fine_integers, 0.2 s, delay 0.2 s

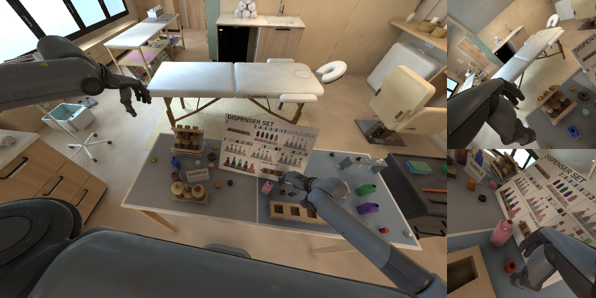R 447 -229 916, 0 0 -100, 83 56 0, 44, tips 16 16 124, 26 77 125, 6 77 125, -15 77 121. L 519 391 1243, -1 0 -100, -100 8 1, 63, tips 17 -7 124, 27 -86 125, 6 -87 125, -16 -86 121. Base. Camera 123 13 1580, 60 10 -79, 17 -99 0
44746,-22859,91561,-14638,-27738,-37,4399,1641,1628,12359,2625,7665,12469,560,7688,12458,-1529,7716,12117,51881,39127,124270,21274,-23001,-34,6265,1714,-689,12353,2709,-8558,12490,560,-8651,12510,-1610,-8605,12060,0,0,0

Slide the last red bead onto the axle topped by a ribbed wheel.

44449,-22433,88384,-14644,-27742,-21,4392,1649,1607,12360,2588,7624,12466,560,7644,12454,-1494,7733,12117,51893,39138,124263,21273,-23000,-33,6299,1727,-709,12354,2744,-8570,12491,560,-8667,12512,-1585,-8623,12061,2,-1,-2
